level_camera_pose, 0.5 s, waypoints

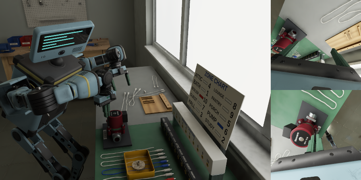R -170 576 1012, 0 100 0, -66 0 -75, 4. L -104 538 1296, 24 94 -25, 71 0 70, 110. Base. Camera 737, -1 40 92, 100 4 0
R457644503500600500434500425004 L474635574524594475571500570110 B500500500

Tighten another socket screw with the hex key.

R459644503500600500404500530000
